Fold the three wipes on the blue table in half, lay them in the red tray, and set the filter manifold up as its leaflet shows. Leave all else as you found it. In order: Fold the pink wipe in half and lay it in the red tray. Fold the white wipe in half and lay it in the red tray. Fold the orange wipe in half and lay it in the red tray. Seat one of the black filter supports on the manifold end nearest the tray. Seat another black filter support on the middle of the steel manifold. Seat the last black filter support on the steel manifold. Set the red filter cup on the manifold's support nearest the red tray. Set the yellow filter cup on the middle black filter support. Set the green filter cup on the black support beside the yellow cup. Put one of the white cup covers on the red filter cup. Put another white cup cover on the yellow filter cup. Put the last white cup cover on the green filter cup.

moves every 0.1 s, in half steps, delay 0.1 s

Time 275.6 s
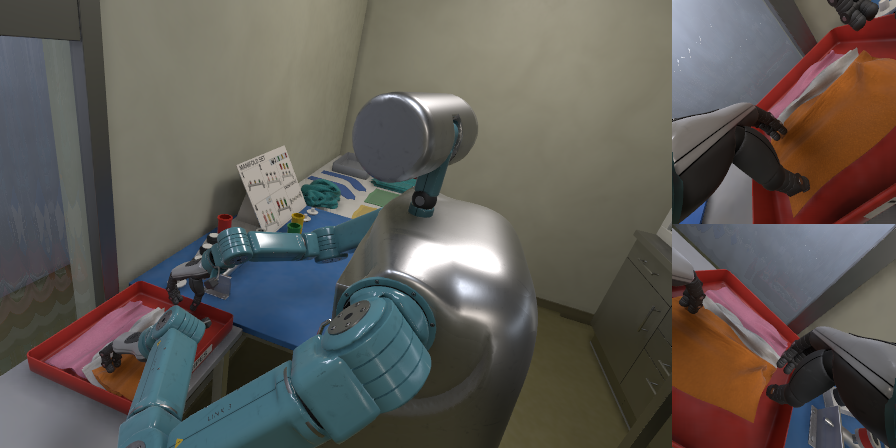C524 R435657450495600501406495532030t515525624i521569625m504569625e518622485 L422673406489599504594512468073t515497624i521409626m504409626e467623324

L502512501
L500506500
hold
hold
L497502500
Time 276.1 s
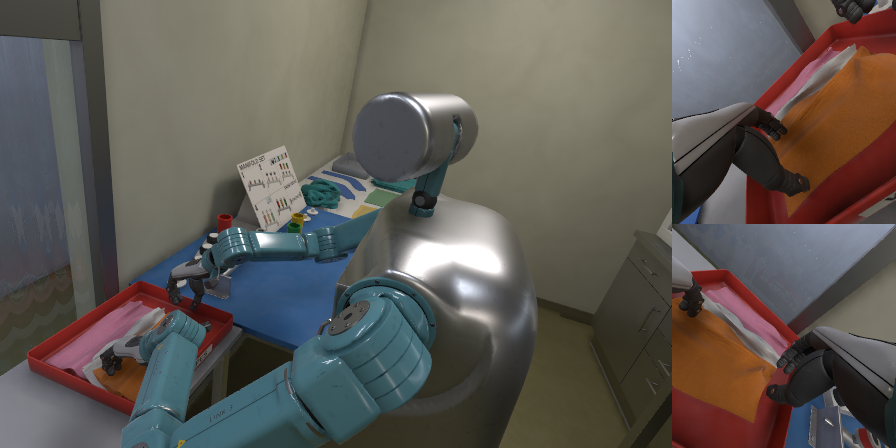C524 R435657450495600501406495532030t515525624i521569625m504569625e518622485 L422674406489599504594512468073t515497624i521409626m504409625e467624324

L493502503
L489502505
L487502505
L487502505
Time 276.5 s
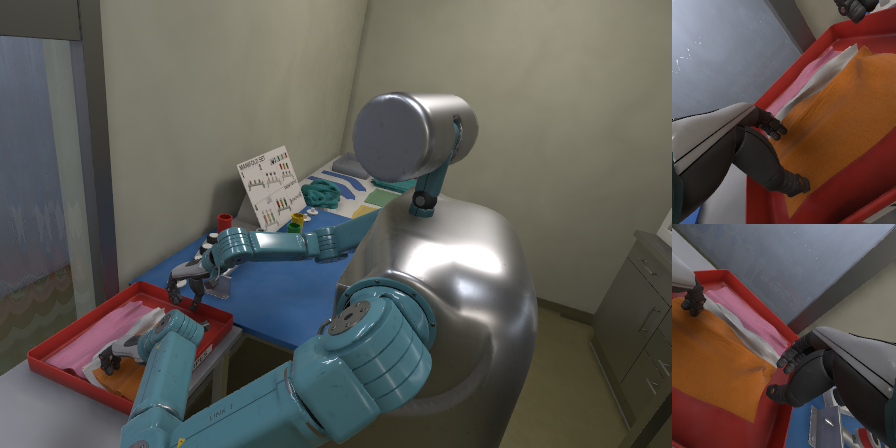C524 R435657450495600501406495532030t515525624i521569625m504569625e518622485 L421674406489599504594512468074t515498624i521409626m504409626e467623325

L486502502
L486502502
L485502504
L487502505t501498501
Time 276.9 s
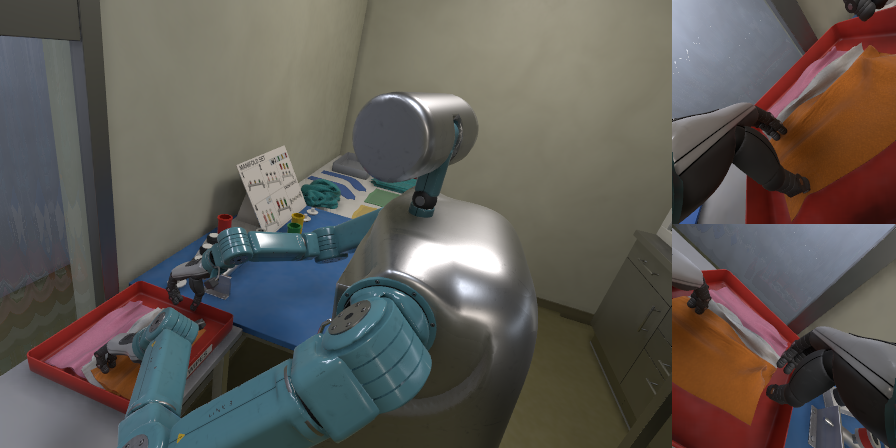C524 R435657450495600501406495532030t515525624i521569625m504569625e518622485 L418674407489599504594512468074t515498624i521409626m504409625e466623326

L487502505
L487502505
L488502503t500497500i500501500m500501500
L488502503t500486500i500509500m500505499
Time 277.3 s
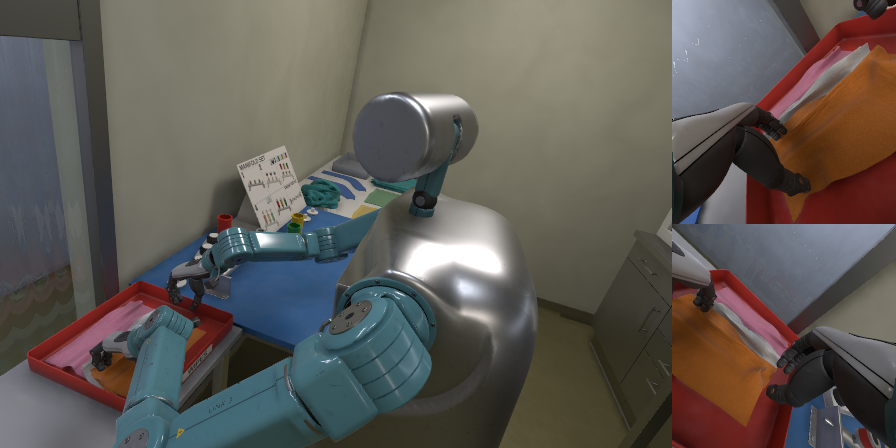C524 R435657450495600501406495532030t515525624i521569625m504569625e518622485 L415674408489599504594511468074t515498625i521409626m504409625e465622328

L490502503t501474498i499517500m500509499e495492504
L493502503t502470497i499519499m500511499
Lt501481497i500514498m500511499
Li500510498m500512499
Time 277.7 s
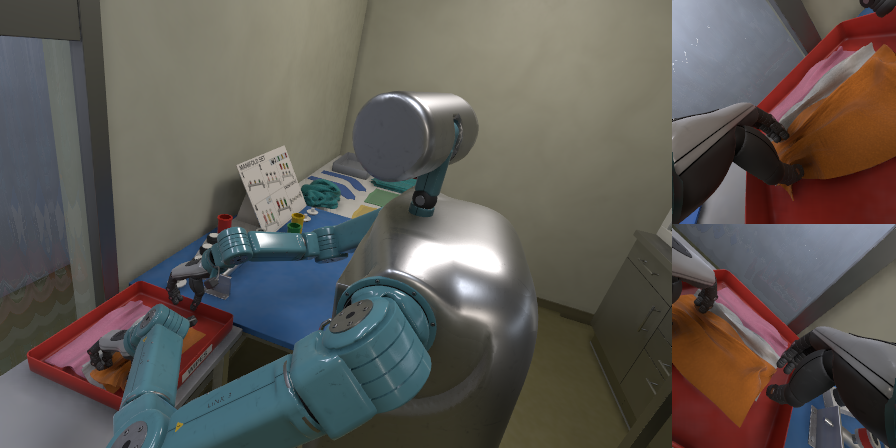C524 R435657450495600501406495532030t515525624i521569625m504569625e518622485 L414674409489599504594512468034t516472623i520426625m504419624e465621329

Lt499500500m500510500
Lt499503501i500502501
Lt499504501
Lm500502501
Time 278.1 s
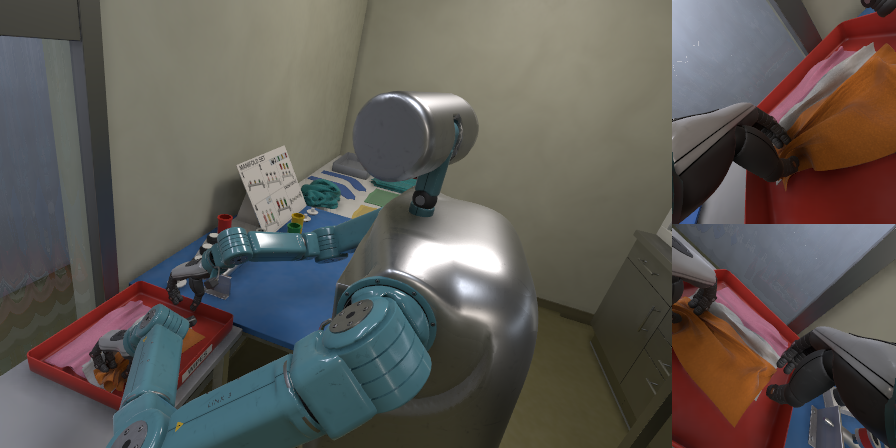C524 R435657450495600501406495532030t515525624i521569625m504569625e518622485 L414674409489599504594512468024t516470623i521433624m504430624e465621329

Lt500502501m500502501
Lt500502501
hold
Lm500501500
Lm500501500
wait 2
L500502500
L500504500
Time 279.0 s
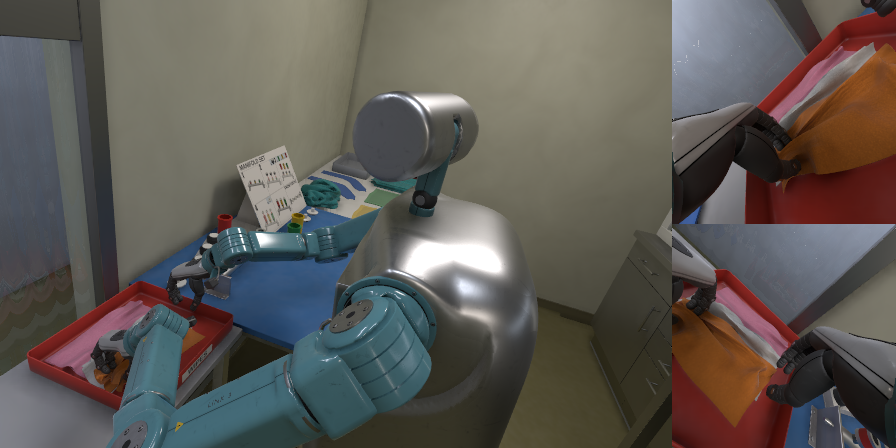C524 R435657450495600501406495532030t515525624i521569625m504569625e518622485 L414674409488599504594512468026t515474624i521433625m504433625e465621329

hold
L500504500
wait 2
L501504498i500495500m500494500
Li500486501m500488501
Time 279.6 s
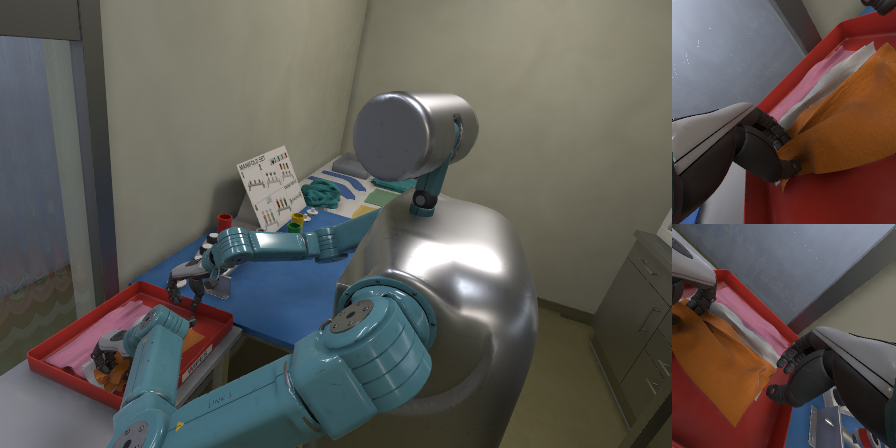C524 R435657450495600501406495532030t515525624i521569625m504569625e518622485 L414675409488599504594512468027t515474624i521432625m504432625e465621329

Li500483501m500484503
Li500483500m500483502
Li500486500m500483501
Li500490500m500483500
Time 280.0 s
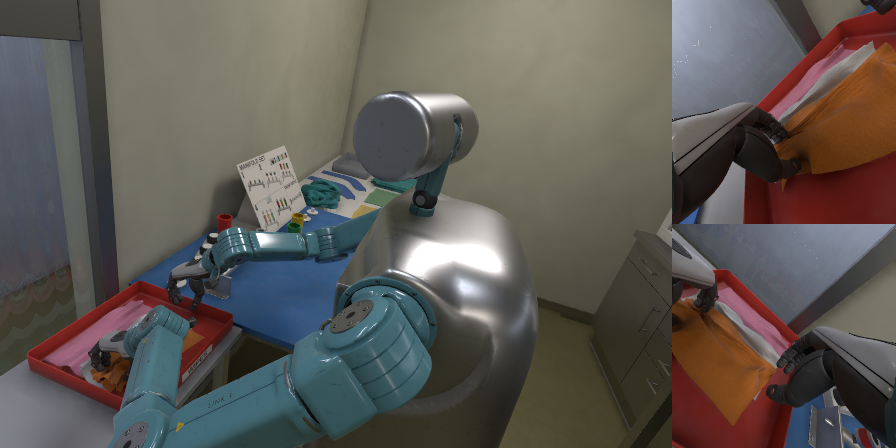C524 R435657450495600501406495532030t515525624i521569625m504569625e518622485 L414675409489599504594512468046t515473624i521412626m504413627e465621329

Li500493500m500483499
Li500494500m500483498
Li500494500
Li500495499
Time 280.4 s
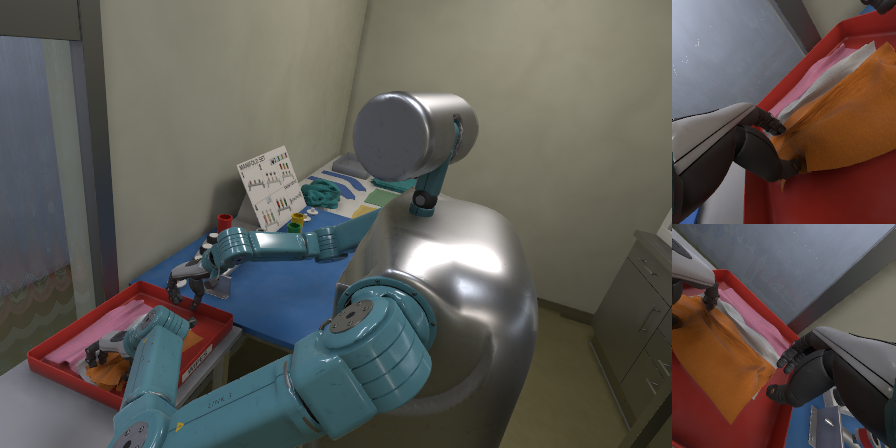C524 R435657450495600501406495532030t515525624i521569625m504569625e518622485 L414675408489599504594512468061t515473624i521402626m504392626e465621329

Li500494499
Li501494498
hold
Li501495499
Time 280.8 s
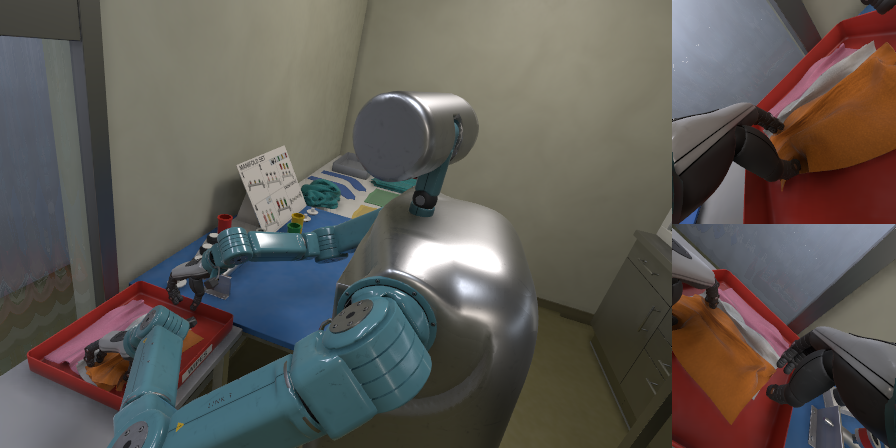C524 R435657450495600501406495532030t515525624i521569625m504569625e518622485 L414675408489599504594512468065t515473624i521396624m504391625e465621329

R503498500 L500494500i500498500
R507498500 L500482500
R513496499 L497470500i500498499
R517494500 L499462502i500498499
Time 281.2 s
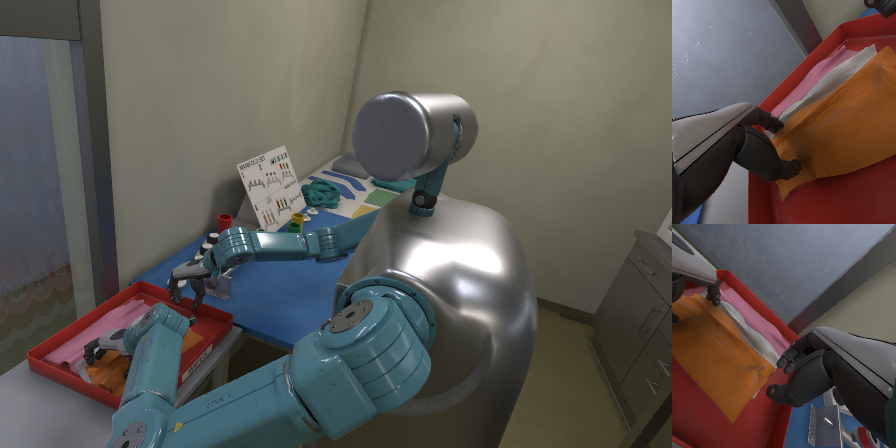C524 R436657449495600501406495532030t515525624i521569625m504569625e519622486 L414672408489599504594512468066t515474624i522393624m504391625e464620328

R522494501 L503458500
R524494500e511498515 L509460494
R526492499502500501500 L520462485500500497500
R527490500 L535464476498500496500
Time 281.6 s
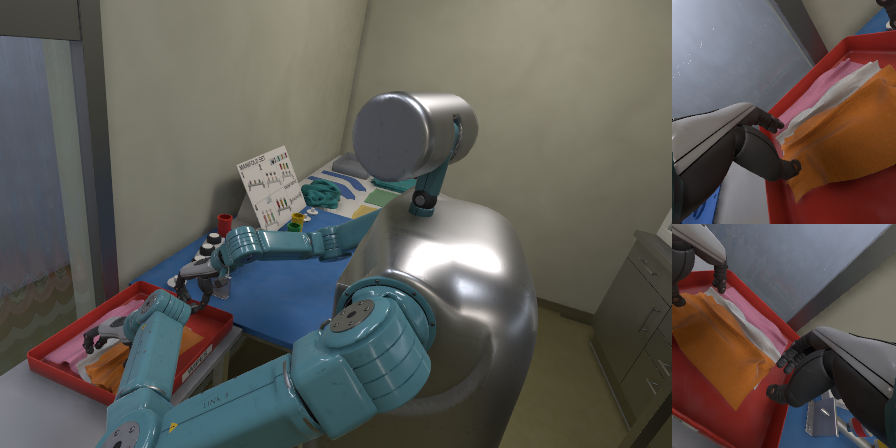C524 R441655450494600502406494532030t515525624i521569625m504569625e522622488 L416663407489599504594511468066t515474624i521394624m504391625e463618325

R528490498 L542466469498500496500
R528490498499500502500 L544470465e501490461
R526492499500500503500 L542474469500500497500
R526492499 L539474469
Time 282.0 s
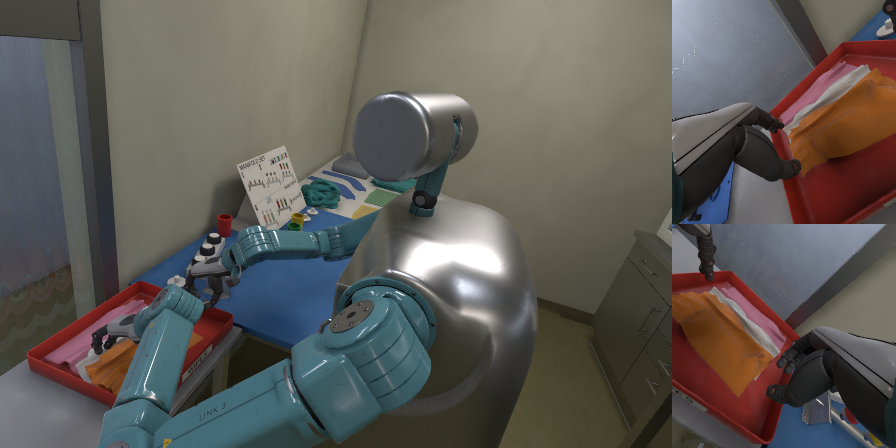C524 R447653449493600502406493532030t515525624i521569625m504569625e525623490 L425657400491600503594510468066t515474624i521394624m504391625e463617318

R526492499 L535476471
R523492499502500501500 L533480474
R518492498 L529484477
R516494499 L524486480
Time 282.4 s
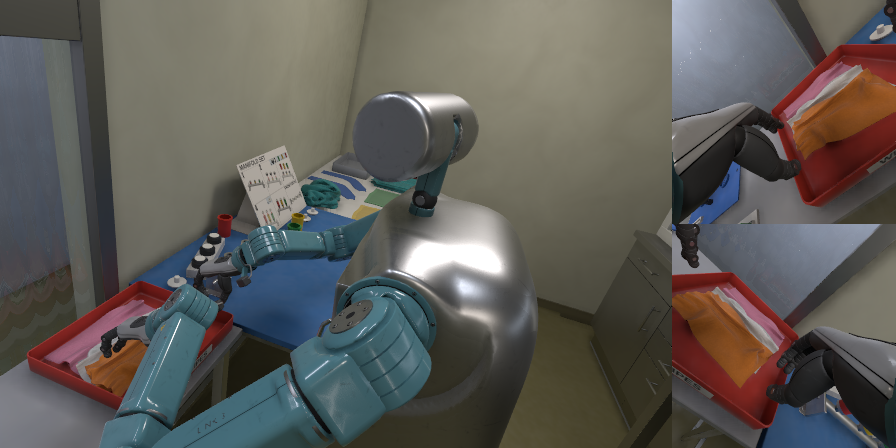C524 R452651449492600503406491532030t515525624i521569625m504569625e527623492 L432652395491600503594509468066t515474624i521394624m504391625e464616312

R511496498 L515490486
hold
L503500500
hold
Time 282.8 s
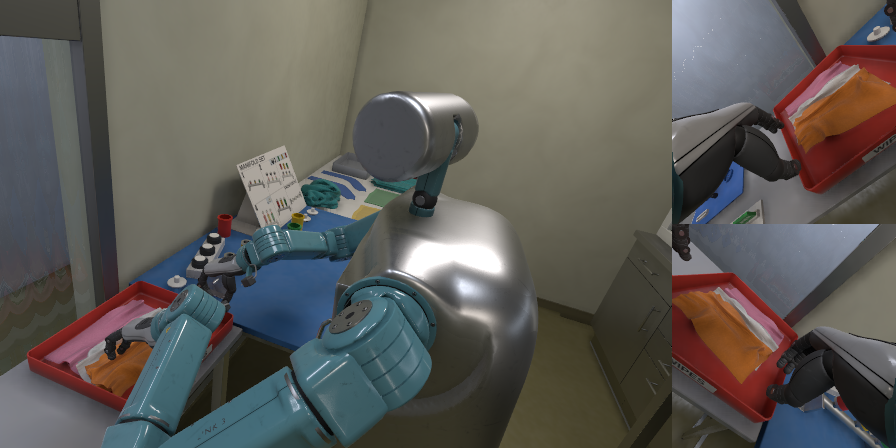C524 R453651449492600503406492532030t515525624i521569625m504569625e528623492 L434651393491600503594509468066t515474624i521394624m504391625e465616310

hold
L489506505500500503500
L480512510501500506500
L475520514503500507500
L471524516504500508500
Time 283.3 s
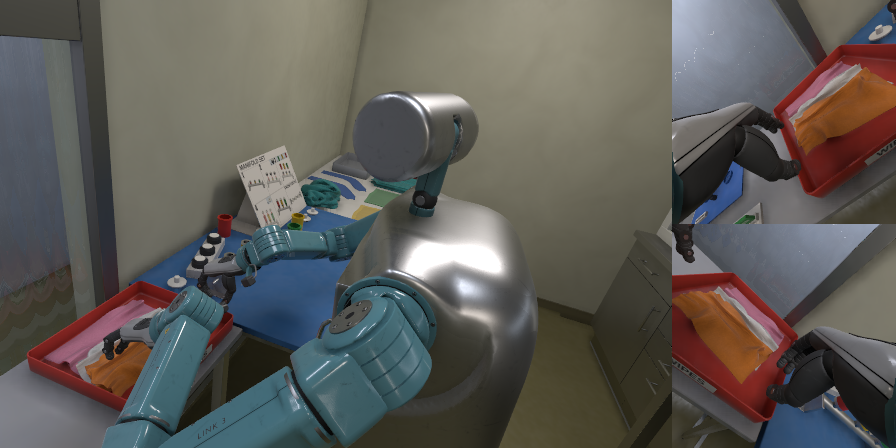C524 R453651449492600503406492532030t515525624i521569625m504569625e528623492 L431653394489599504594512468066t515474624i521394624m504391625e465617312

L470528518503500510500
L467532518502500511500
L467536518503500512500e503510512
L468540517506500512500e505510511
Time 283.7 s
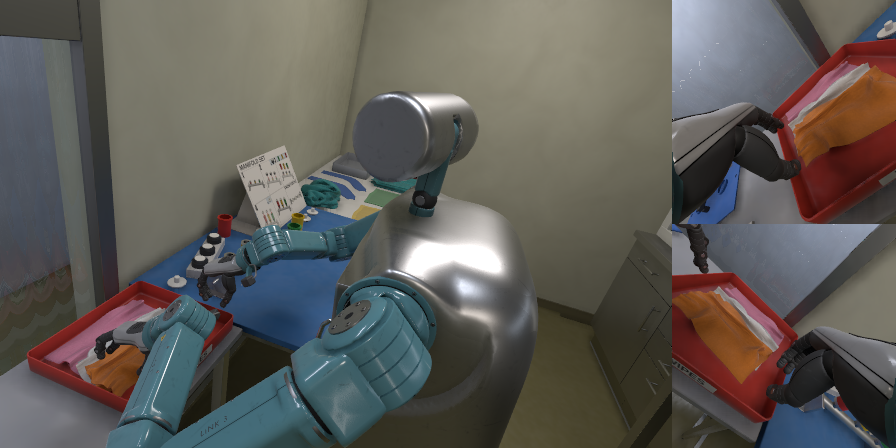C524 R453651449492600503406492532030t515525624i521569625m504569625e528623492 L425659398482598505593519468066t515474624i521394624m504391625e466619315

L470540515505500511500
L472542515503500510500
L479540512503500510500
L485538507504500508500
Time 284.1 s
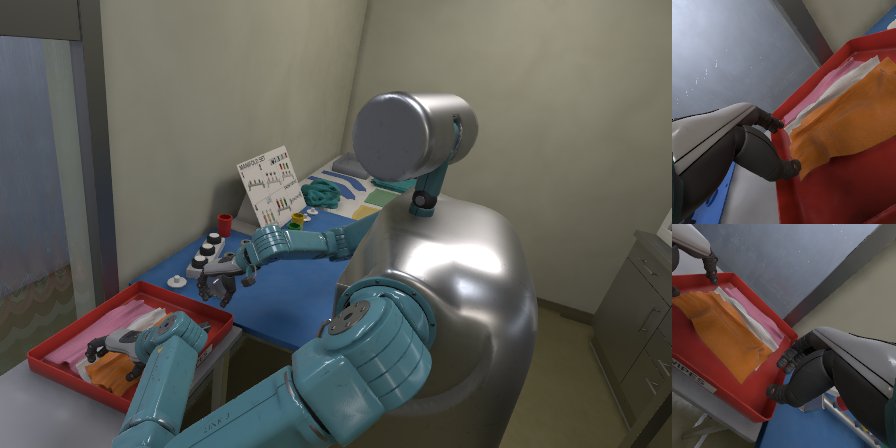C524 R453651449492600503406492532030t515525624i521569625m504569625e528623492 L418667401475596508591526469066t515474624i521394624m504391625e468622318

L493534503
L497528500
L500516500
hold
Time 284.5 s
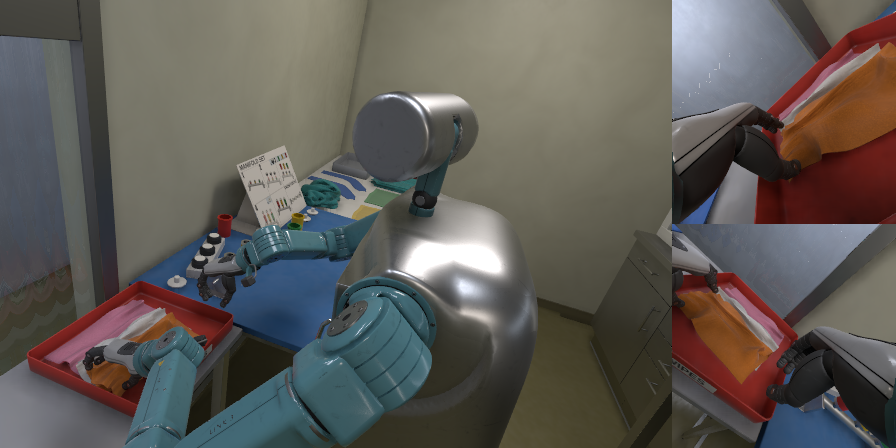C524 R453651449492600503406492532030t515525624i521569625m504569625e528623492 L417674402473596510591529469066t515473624i521394624m504391625e469625319

hold
hold
L497502500
L493502503
L489500505
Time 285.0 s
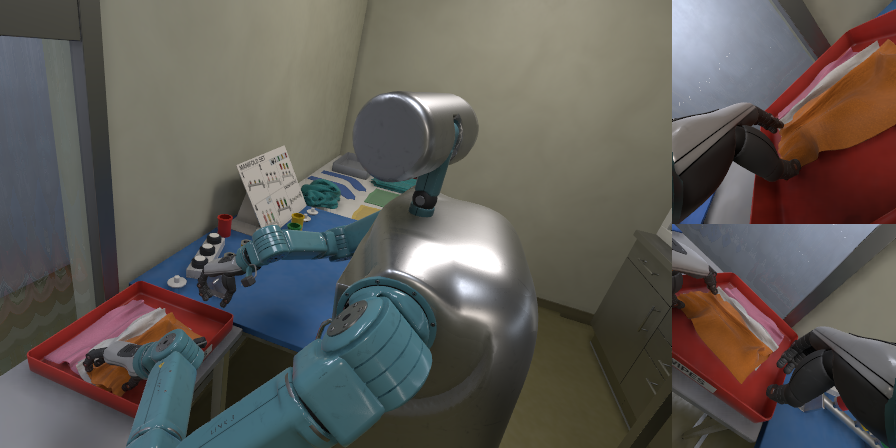C524 R453651449492600503406492532030t515525624i521569625m504569625e528623492 L416674402473596510591529469066t515473624i521394624m504391625e469625319

L488500503
L488502503
L489502505
L489500505
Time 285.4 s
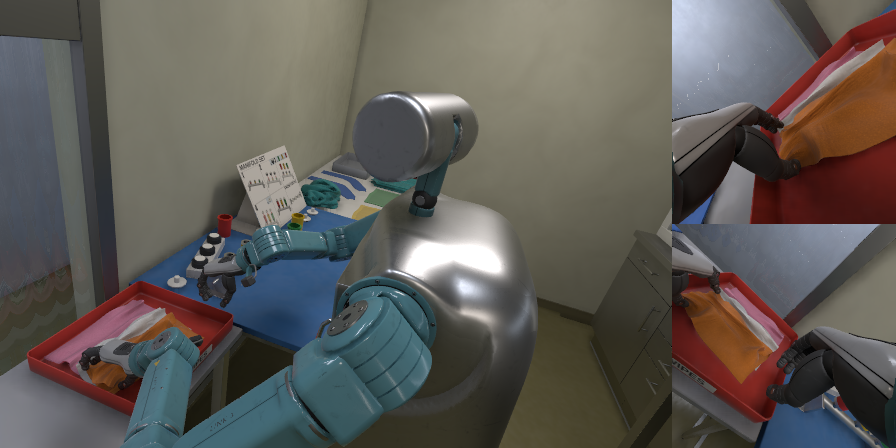C524 R453651449492600503406492532030t515525624i521569625m504569625e528623492 L414674403473596510591529469066t515473624i522393624m504391625e469624320

L488500503
L489502502
L490502503
hold
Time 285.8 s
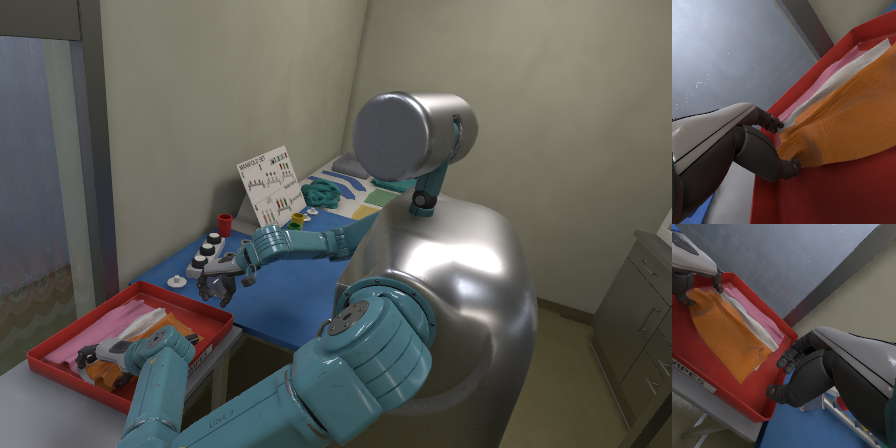C524 R453651449492600503406492532030t515525624i521569625m504569625e528623492 L412674404473596510591529469066t515473624i522393624m504391625e468624322

hold
hold
L499486502
L497472500e487484498
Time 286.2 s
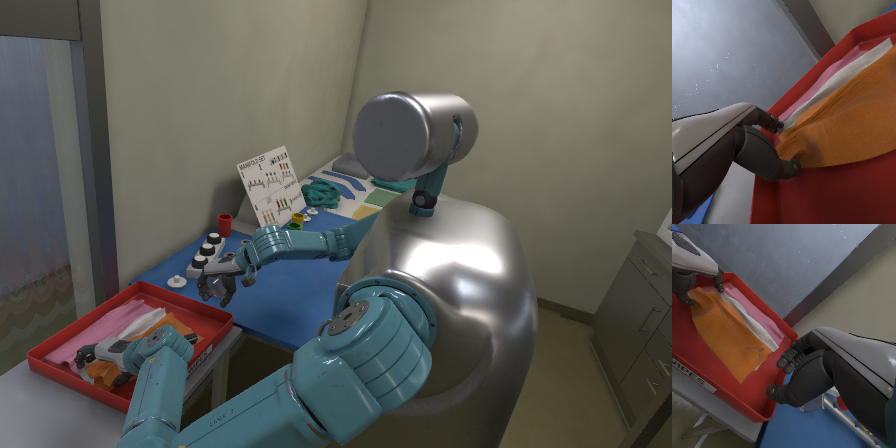C524 R453651449492600503406492532030t515525624i521569625m504569625e528623492 L411673404473596510591529469066t515473624i522393624m504391625e468624322

L497458500498500499500
L501454498498500496500
L515454493497500490500
L528456488495500489500
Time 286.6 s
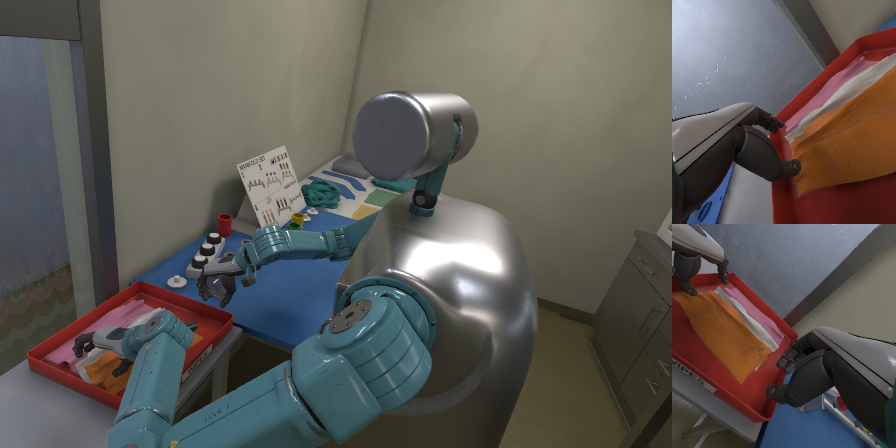C524 R453651449492600503406492532030t515525624i521569625m504569625e528623492 L413663403477597508592525469067t515473624i522393624m504391625e465619320

L544460483497500488500
L555464478497500488500
L556468476497500488500
L549470476495500489500e495488479
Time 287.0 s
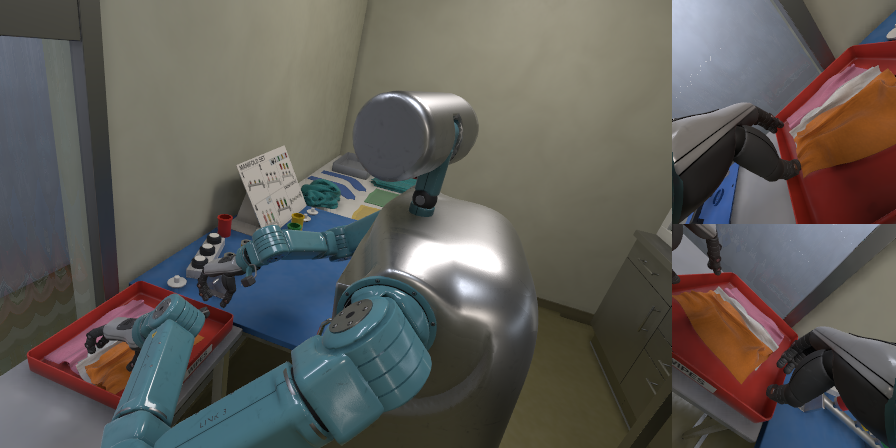C524 R453651449492600503406492532030t515525624i521569625m504569625e528623492 L423656399484599506593517468067t515473624i522393624m504391625e465618315

L543474477495500489500e496486482
L541480477496500492500e498490482
L534484480497500493500
L527488483497500493500
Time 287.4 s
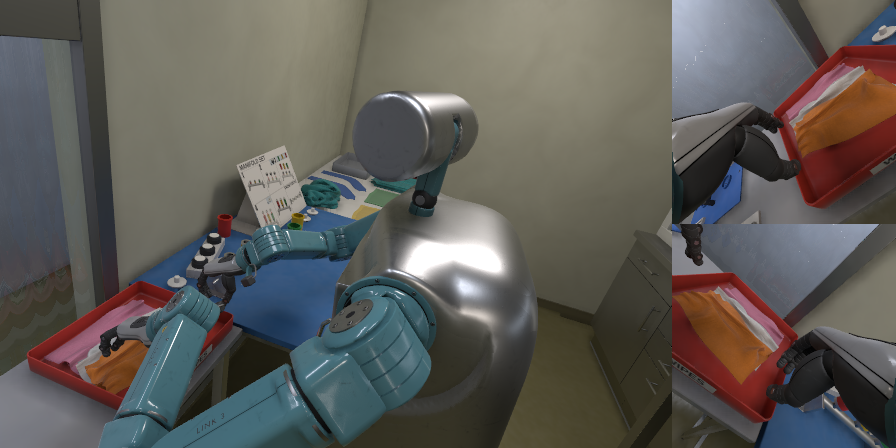C524 R453651449492600503406492532030t515525624i521569625m504569625e528623492 L433652394490599503594510468067t515473624i522393624m504391625e464616311

L514492490
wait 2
L500500500
hold
R503496500500498500500t500494500i500505500m500505500 L501496498t500525500i500512502m500518500
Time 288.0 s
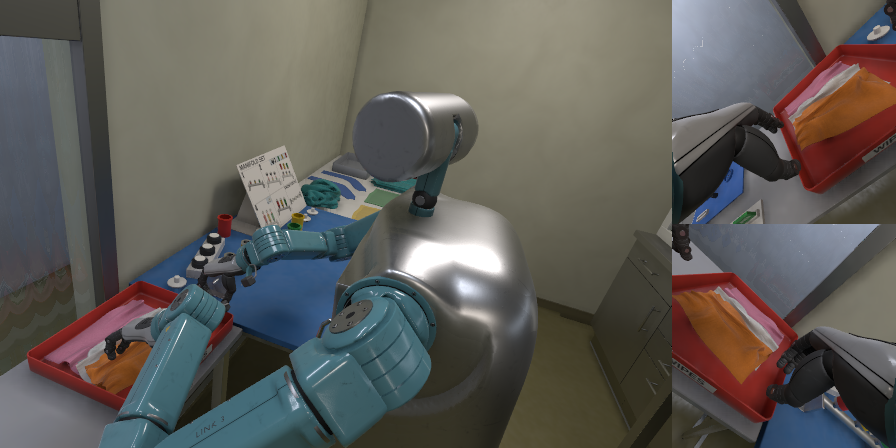C524 R453651449492600503406492532030t515525624i521569625m504569625e528623492 L434651393491600503594509468067t515473624i522393624m504391625e464615310

R507486500500494500500t500489500i500511500m500511500 L502486494
R511476498498490499500t500484500i500516500m500516500 L501476488500500497500i500512501m500514500
R514468498498488499500t500482500i500518500m500518500 L500468486i500506500
R518466498500486497500 L500464486500500497500
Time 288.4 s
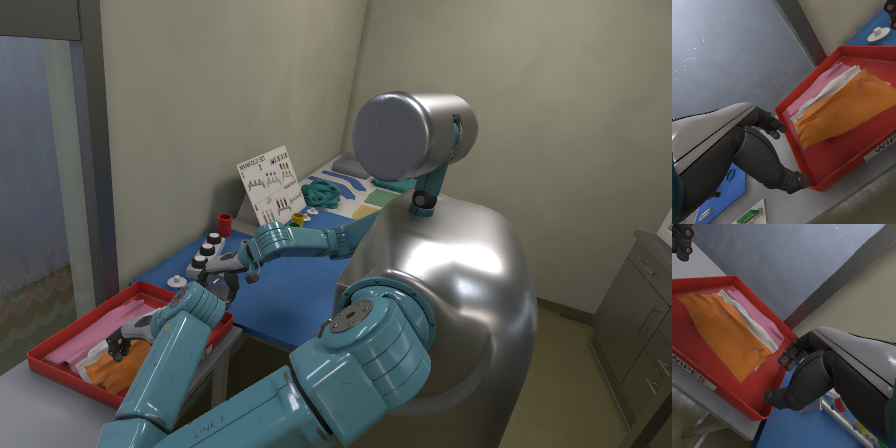C524 R455647448492600502404492527055t515512624i521582625m504582625e528622494 L434647391492600503594508468075t515497624i521406626m504408625e464613309

R518464498500486497500 L503464485498500496500
R517466497500486497500 L500466486
R514472498500488497500 L501472488
R510482500500492497500 L501482491
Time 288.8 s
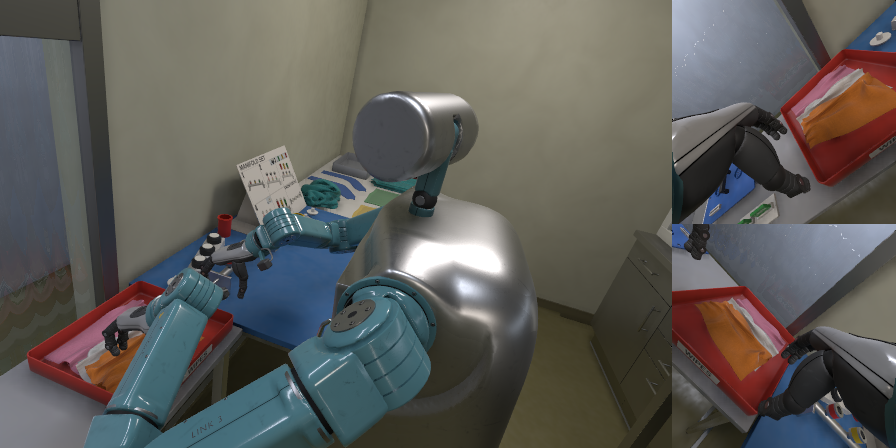C524 R458640448494600501402494518074t515502624i521592625m504592625e529619497 L435640388494600502594506468075t515498624i521408626m504408625e462610307

R504490501 L501492496
hold
hold
hold
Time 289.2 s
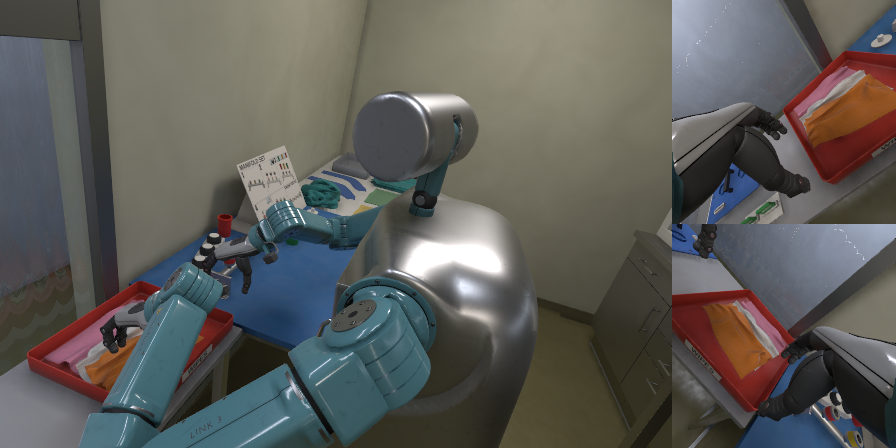C524 R459638448495600501401495515075t515502624i521592625m504592625e528618498 L435639387494600502594506468075t515498624i521408626m504408625e462610307

B498496500
B493487500
B486475500
B479463499
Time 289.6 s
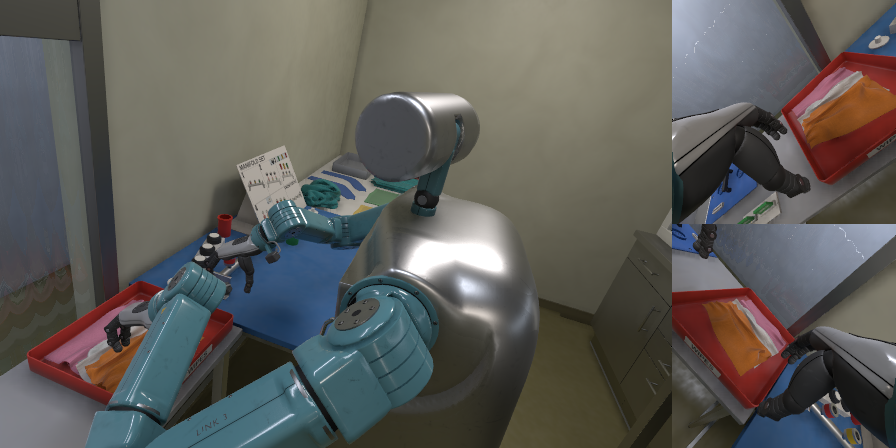C524 R463638452495600501401495515075t515502624i521592625m504592625e533618502 L439639391495600502594506468075t515498624i521408626m504408625e467610311

B475454499
B472450500
B472450500
B474454499
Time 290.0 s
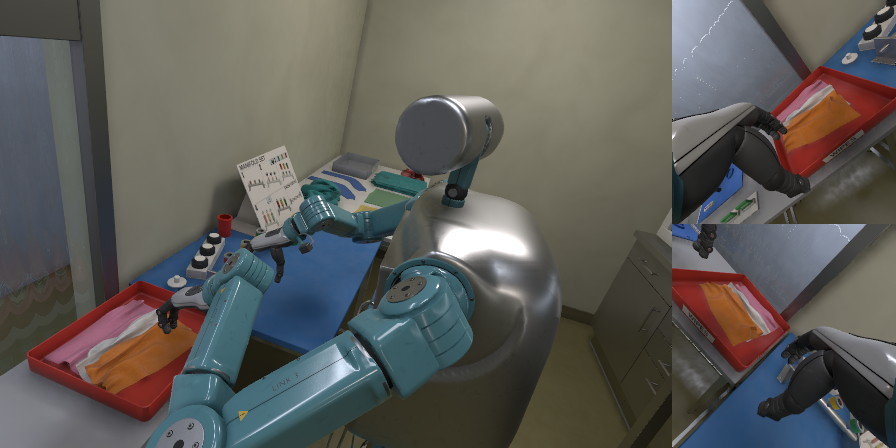C524 R482638468495600501401495515075t515502624i521592625m504592625e551618518 L457639408494600502594506468075t515498624i521408626m504408625e484610327

B479462499
B485472500
B492485500
B498493500
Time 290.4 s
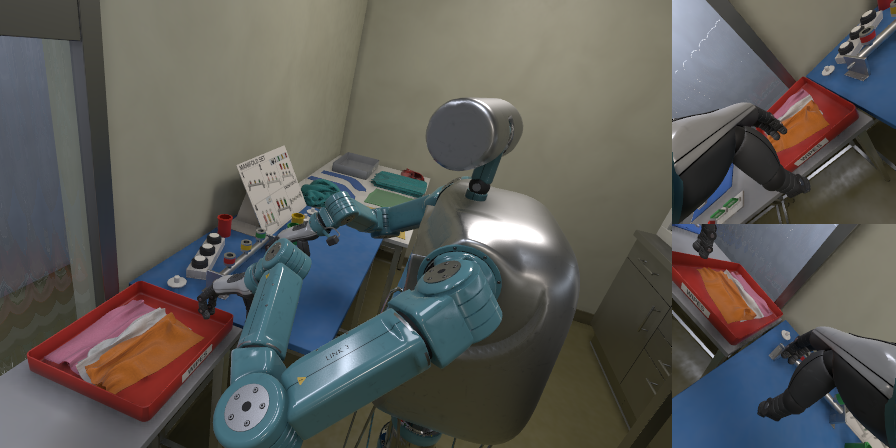C524 R493638479494600501401494516075t515502624i521592625m504592625e562618528 L468638418494600502594506467075t515498624i521408626m504408625e495610337

L498502496501500498500 B501489500
B500476500
L503498507 B499461500
B499450501
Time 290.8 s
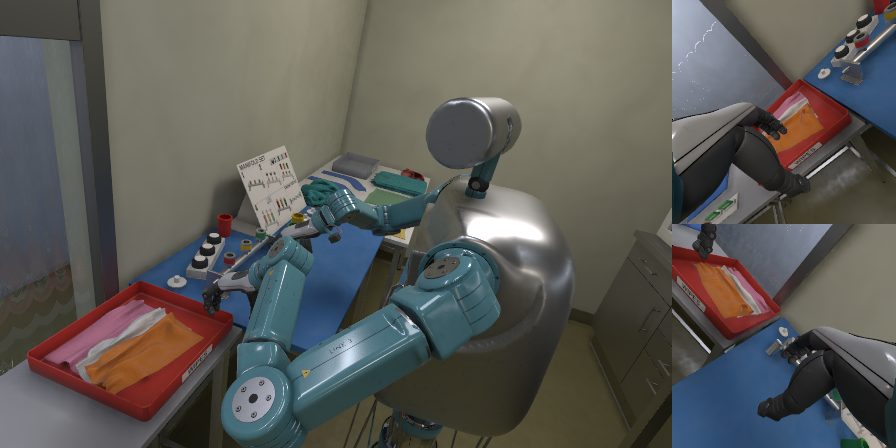C524 R496638487495600501401495516075t515502624i521592625m504592625e565618537 L471639427495600502594506467075t515498624i521408626m504408625e498610346

B499442501
B498438501
B498438500
B498441500
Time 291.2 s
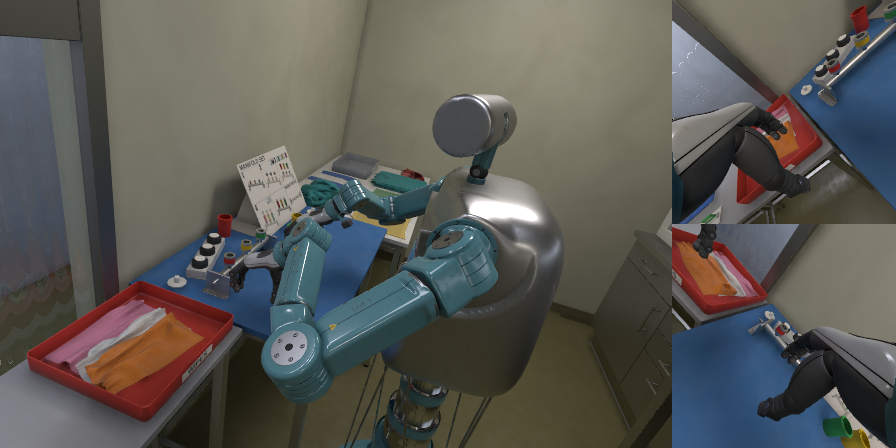C524 R505638512495600501401495515075t515502624i521592625m504592625e574618562 L480638451495600502594506468075t515498624i521408626m504408625e507610371

B499448500
B499457501
B500468501
B500481500
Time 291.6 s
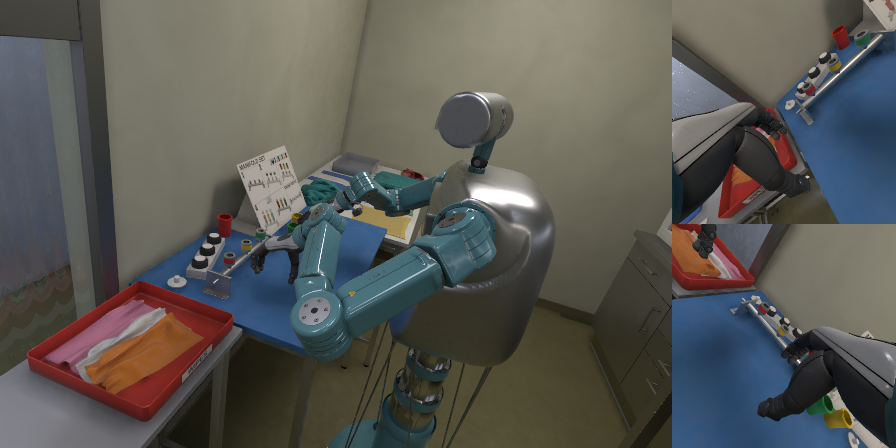C524 R511638530495600501401495515075t515502624i521592625m504592625e580618580 L487638470495600502595506468075t515498624i521408626m504408625e514610389

B500492500
B503493500
B508483499
R499502504 B514471499
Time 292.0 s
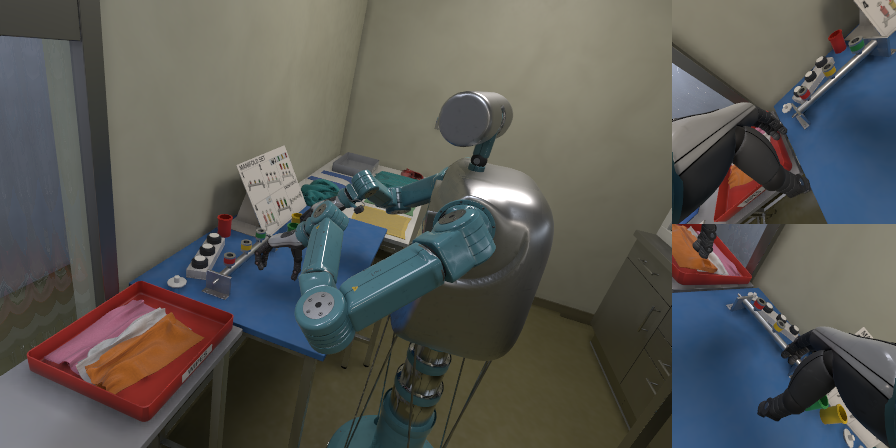C524 R512638534495600501401495515075t515502624i521592625m504592625e581618585 L487638474495600503595506468075t515498624i521408626m504408625e514610394

B519460499
B522452499
B524446499
B526442499
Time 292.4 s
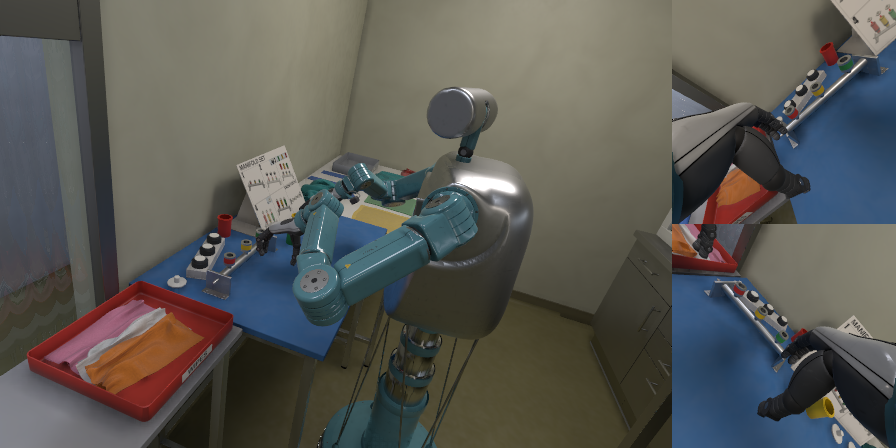C524 R509638557495600501401495516075t515502624i521592625m504592625e579618607 L485638497495600502594506467075t515498624i521408626m504408625e512610416

B527441498
B526443498
B525447499
B522453499
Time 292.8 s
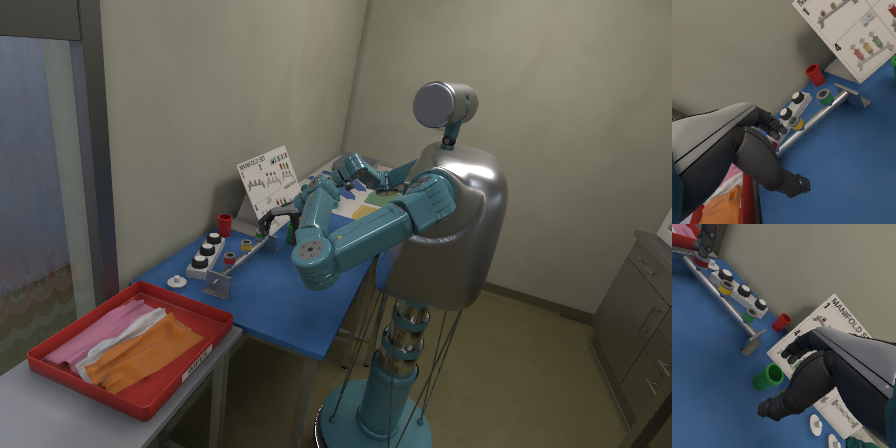C524 R507638588495600501401495516075t515502624i521592625m504592625e576618635 L482638528495600502594506467075t515498624i521408626m504408625e509610444

B518461499
B514470499
B509481499
B504492500
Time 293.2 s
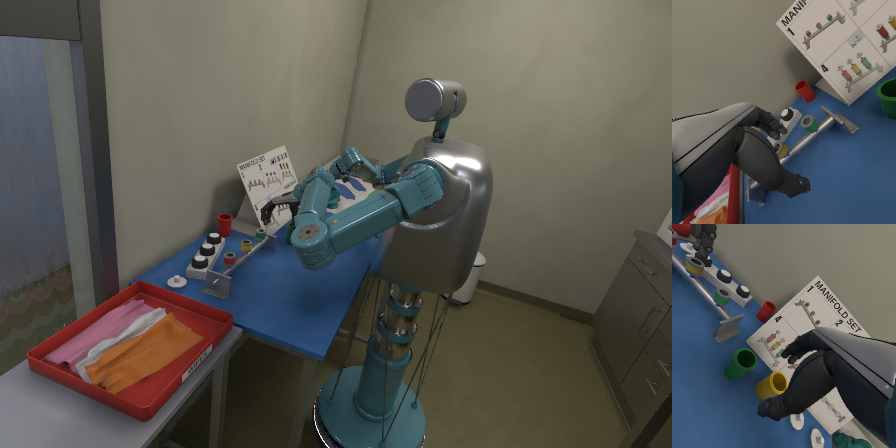C524 R506639602495600501401495516075t515502624i521592625m504592625e575618650 L480638542495600502594506467075t515498624i521408626m504408625e507610460

hold
hold
hold
hold
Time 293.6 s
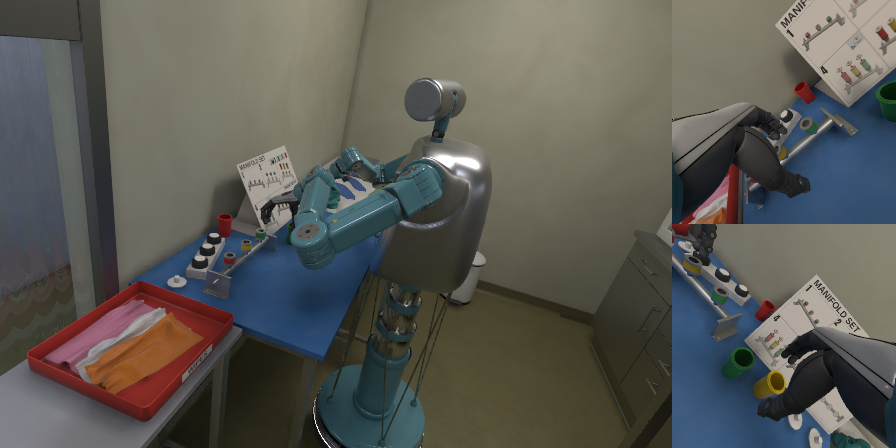C524 R506638601495600501401495516075t515502624i521592625m504592625e575618650 L480638540495600502594506467075t515498624i521408626m504408625e507610460

hold
hold
L490500486
L479500470500498500500
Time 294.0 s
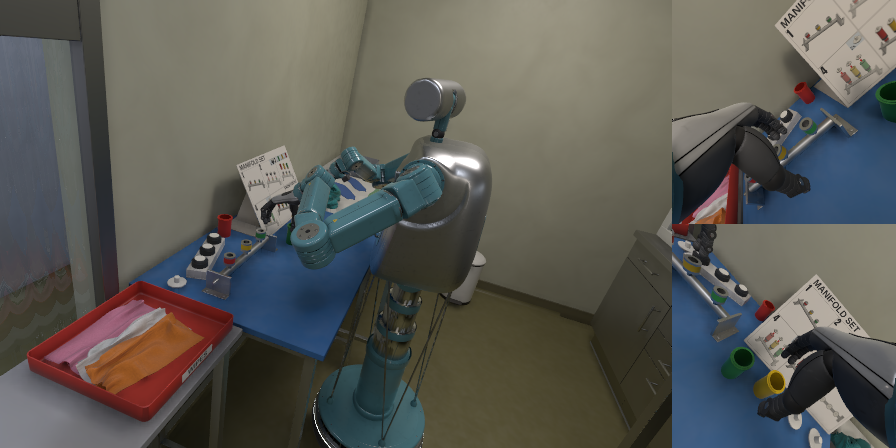C524 R506638601495600501401495516075t515502624i521592625m504592625e575618650 L480638540495600502594506467075t515498624i521408626m504408625e507609459

L470500459
L464500454500496497500
L456500451500496497500
L449500451498496499500
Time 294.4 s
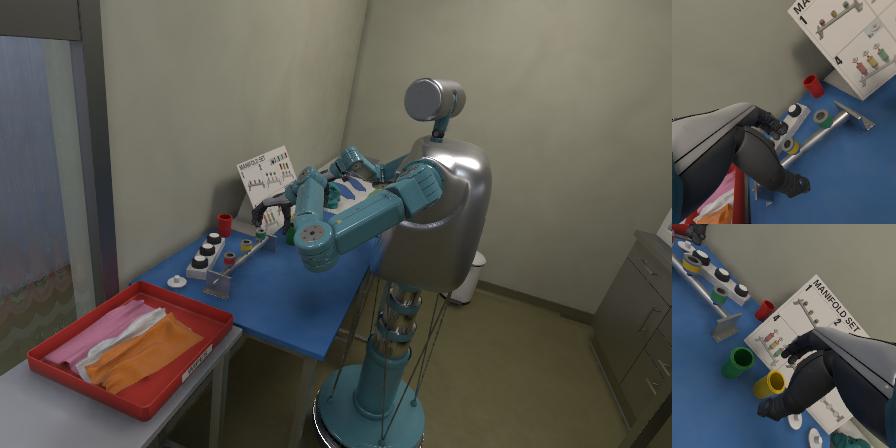C524 R506638601495600501401495516075t515502624i521592625m504592625e575618650 L472638531496600502595504469075t515498624i521408626m504408625e509606451

L443500452498496499500
L439500454500496497500
L436498459501494498500
L433500462500494500500
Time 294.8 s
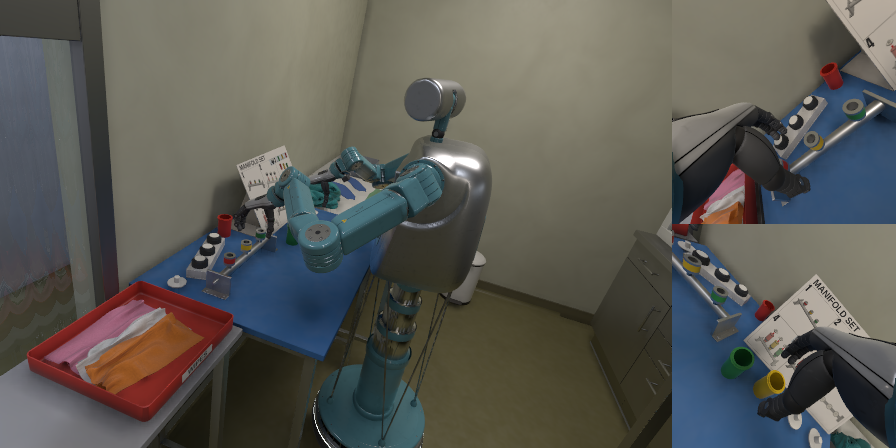C524 R506638601495600501401495516075t515502624i521592625m504592625e575618650 L458638520498600501596503473075t515498624i521408626m504408625e511603445

L429502472498496499500
L425506481
L418510491e480494525
L412518496e477496535
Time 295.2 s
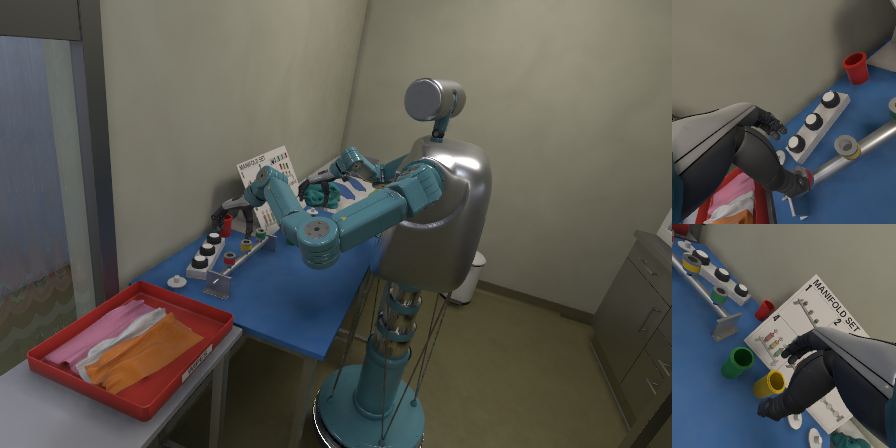C524 R506638601495600501401495516075t515502624i521592625m504592625e575618650 L444640516499600500596501474075t515498624i521408626m504408625e508601448

L414524500
L426530504
L445534505
L460538504
